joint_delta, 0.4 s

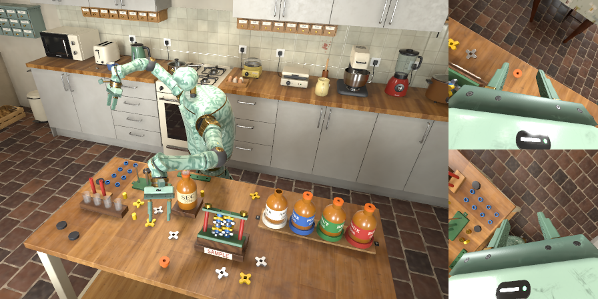R joints -30 140 61 95 138 -87 -125, 578 -210 318, 37 10 -92, 31 -95 2, 58. L joints 126 81 -97 73 -159 104 26, 484 745 247, 20 61 -76, 95 -32 -1, 58. Torso joints 226. Base. Camera 578 1604 1106, -32 -78 -54, -93 37 2

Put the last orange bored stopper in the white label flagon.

L470515498520515462536500 B500500500
